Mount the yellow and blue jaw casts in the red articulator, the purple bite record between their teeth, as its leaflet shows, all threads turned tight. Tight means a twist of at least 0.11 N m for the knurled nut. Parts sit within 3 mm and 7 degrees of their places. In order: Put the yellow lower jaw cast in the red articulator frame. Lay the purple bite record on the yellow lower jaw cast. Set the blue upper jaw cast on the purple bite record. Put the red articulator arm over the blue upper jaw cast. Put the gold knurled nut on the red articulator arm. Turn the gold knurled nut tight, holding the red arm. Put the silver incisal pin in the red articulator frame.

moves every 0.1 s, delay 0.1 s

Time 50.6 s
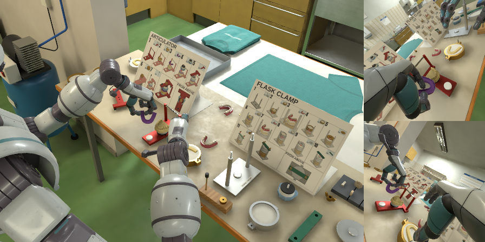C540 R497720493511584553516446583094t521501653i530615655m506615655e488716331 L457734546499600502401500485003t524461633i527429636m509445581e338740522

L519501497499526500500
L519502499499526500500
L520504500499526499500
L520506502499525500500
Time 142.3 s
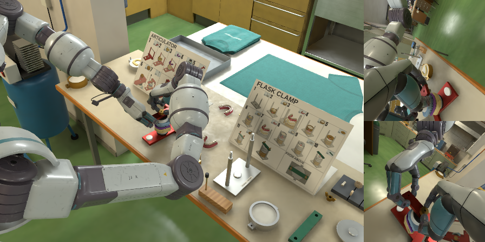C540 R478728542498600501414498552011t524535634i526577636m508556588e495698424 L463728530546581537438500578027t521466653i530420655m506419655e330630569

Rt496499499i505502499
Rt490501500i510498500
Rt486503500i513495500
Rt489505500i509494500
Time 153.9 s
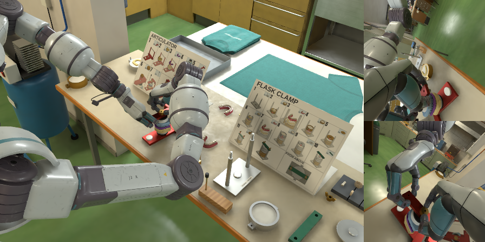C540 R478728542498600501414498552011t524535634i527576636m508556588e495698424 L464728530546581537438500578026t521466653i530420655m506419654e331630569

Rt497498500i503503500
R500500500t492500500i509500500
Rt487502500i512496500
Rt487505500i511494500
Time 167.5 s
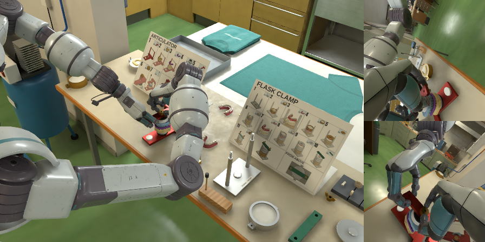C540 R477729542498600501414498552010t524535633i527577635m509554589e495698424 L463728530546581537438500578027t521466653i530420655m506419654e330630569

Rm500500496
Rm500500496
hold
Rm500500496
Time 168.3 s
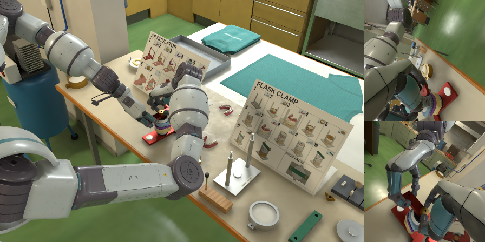C540 R477729542498600501414498552010t524535633i527577635m509555579e495698424 L463728530546581537438500578027t521466653i530420655m506419654e330630569

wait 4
Rt500502499i500499499m500500502
Rt500498500i500504500m500500503
Rt499497500i502504500m500500504
Rt494498500i506502500
Rt489501500i510499500m500500503
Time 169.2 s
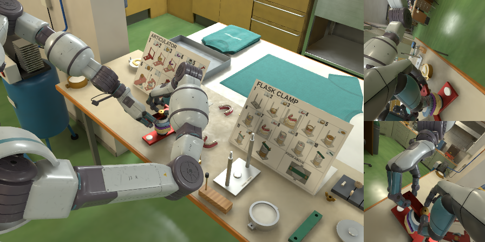C540 R477729542498600501414498552014t523533633i528580635m509555583e495698424 L463728530546581537438500578027t521466653i530419655m506419654e330630569

Rt487503500i511496500
Rt491504500i508495500m500500502 Li499512497m501506498
Rt497505499i503494499
Rt503507499i498493498m500500501
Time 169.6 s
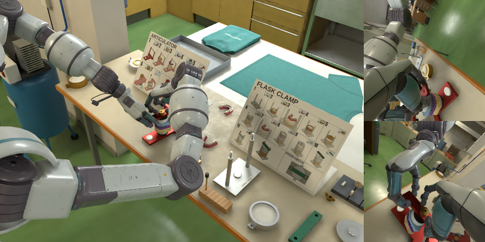C540 R477729542498600501414498552009t510536633i540576635m509555585e495698424 L463728530546581537438500578027t521466653i529419655m506419654e330630569

Rt505508499i496492498m500500501
Rt505505500i496495499
Rt505504500m500500501
Rt506503499i496497498
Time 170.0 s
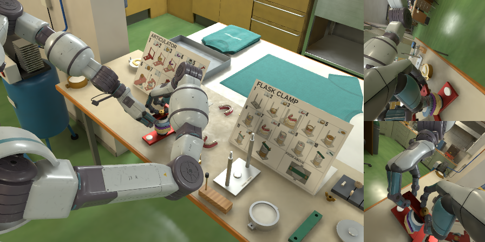C540 R477729542498600501414498552003t512540634i538572635m508555586e495698424 L463728530546581536438500578027t521466653i529419655m506419654e330630569

Rt507502498i495498498m500500501
Rt509502498i494498498
Rt510502498i494498498
Rt509503499i494497498
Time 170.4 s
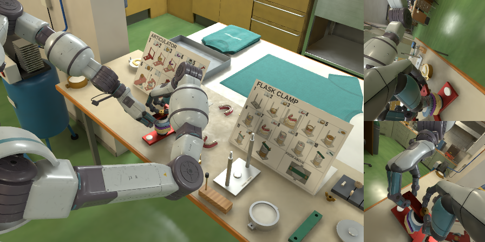C540 R477729542498600501414498552006t517538633i533574635m508555587e495698424 L463728530546581536438500578027t521466653i529420655m506419654e330630569

Rt509503498
hold
Rt505498500i498502500
Rt504497500i498505500
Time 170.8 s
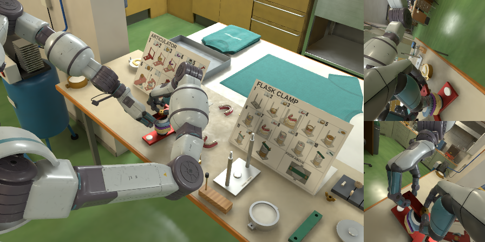C540 R477729542498600501414498551008t523537633i527576635m508555587e495698424 L463728530546581536438500578027t521466653i529420655m506419654e330630569

Rt503496500i499505500
Rt497498500i503503500
Rt491500500i509500500
Rt486502500i513496500
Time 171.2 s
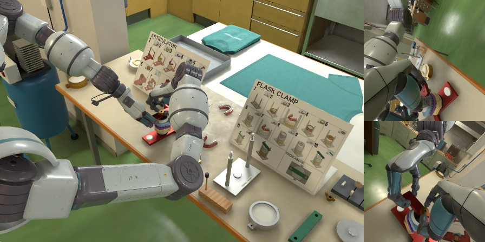C540 R477729542498600501414498552015t524533633i528581635m508555587e495698424 L463728530546581536438500578027t521466653i529420655m506419654e330630569

Rt487503500i512495500
Rt493505500i505494499
Rt500507500i499493499
Rt504508499i495492498
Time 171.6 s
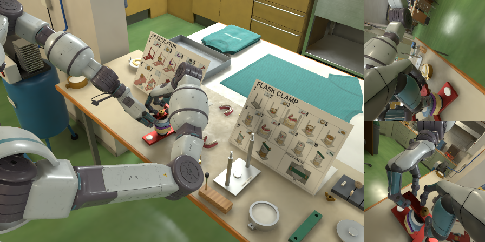C540 R477729542498600501414498552008t510537633i541575635m508555587e495698424 L463728530546581536438500578027t521466653i529420655m506419654e330630569

Rt506506499m500500501
hold
Rt506503499i497497498
Rt506502499i495497498
Rt508502499i494498498
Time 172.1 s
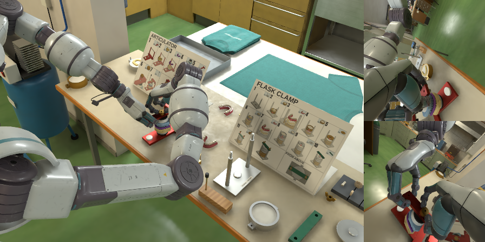C540 R477729542498600501414498552003t512540634i538573635m508555588e495698424 L463728530546581536438500578027t521466653i529420655m506419654e330630569

Rt510502498i494498498
Rt511502498i495498498
Rt511502498i495497498
Rt511503499
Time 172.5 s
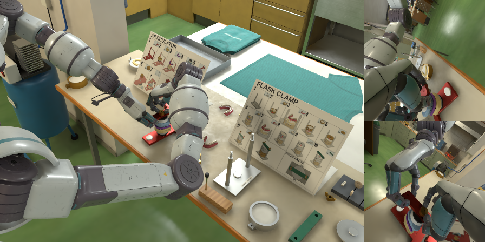C540 R478729543498600501414498551006t516538633i531574635m508555588e495698424 L464728530546581536438500578027t521466653i529419655m506419654e331630569

Rt508503499i498497499 L500500501500500500500
Rt507501499i499501500
Rt506498499i499505500
Rt506496500i499507501
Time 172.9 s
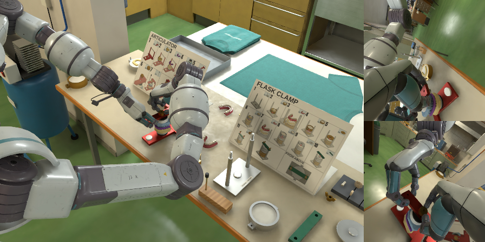C540 R478729543498600501414498551008t520537634i527575635m508555588e495698424 L463728529546581536438500579027t521466653i529420655m507419654e331629569

hold
Rt500498500
Ri501501500
Rt498500500
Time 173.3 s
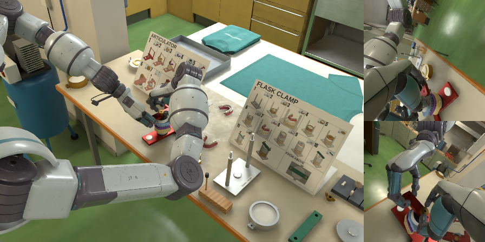C540 R477729542498600501414498552015t525533633i526581636m508555588e495698424 L463728530546581536438500579027t521466653i529420655m506419654e331629569

Rt501500500i500501500
Rt499500500i499502500m500499504
Rm500499505
Rt499501500i500499500
Rt500504500i501495500
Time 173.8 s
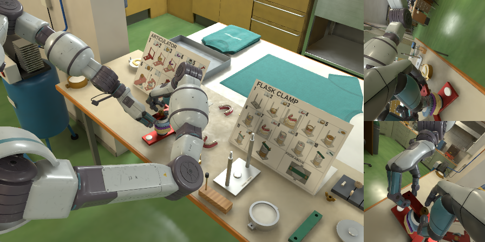C540 R477729542498600501414498552016t524533633i526583636m508554592e495698424 L463728530546581536438500579027t521466653i529420655m506419654e331629569

Rt500505500
Rt499500500i500495500
Rt500498500i500495500
Ri500495500
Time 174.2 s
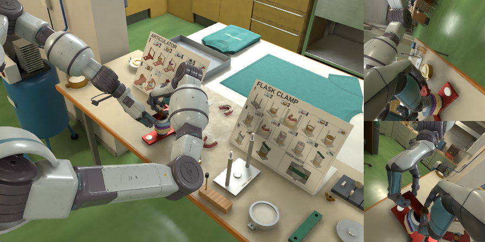C540 R477729542498600501414498552011t524534634i526577636m508554593e495698424 L463728530546581536438500579027t521466653i529420655m506419654e331629569

Rt500501499i500499499
Rt501506498i501495497m500500498
Rt501512496i502491495m500499496
Rt501513495i502489494
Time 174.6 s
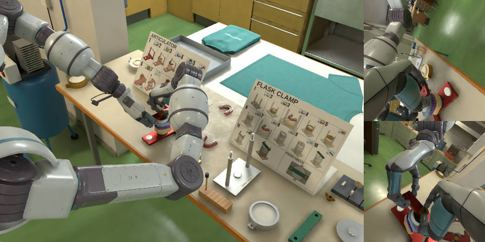C540 R477729542498600501414498552009t524535633i527575635m509554592e495698424 L463728530546581536438500579027t521466653i529420655m506419654e331629569

Rm500500496
R500500500500504500500t501513495i502487494m500500496
R500500500500509500500m500500496
R500500500500515500500m500500496
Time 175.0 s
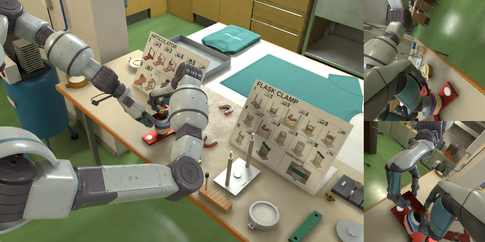C540 R477729542498600501416498555008t524536633i527575635m509554586e495698423 L463728530546581536438500579027t521467653i529420655m506419654e331629569

R501500500500518500500m500500496
R501500500500520500500
R500500500500520500500m500500497
R500500500501521500500
